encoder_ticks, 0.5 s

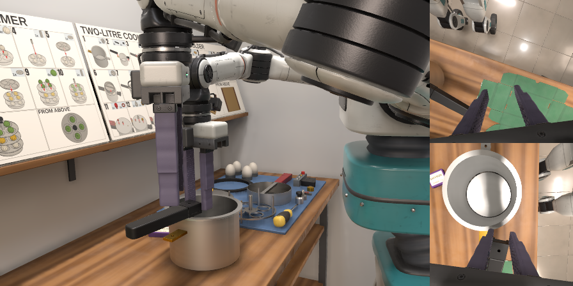R joints 100 -3 -98 78 102 -85 12, 426 81 168, -1 -1 -100, -92 38 0, 33. L joints 111 70 -90 114 -75 105 -119, 380 331 270, 0 0 -100, -26 97 0, 55. Torso joints 374. Base. Camera 194 789 412, 26 -95 -16, -97 -26 -3
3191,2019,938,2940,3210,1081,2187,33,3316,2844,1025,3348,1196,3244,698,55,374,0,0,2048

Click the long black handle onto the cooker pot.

3182,1975,943,2886,3202,1082,2117,0,3316,2845,1025,3348,1196,3243,697,55,374,0,0,2048
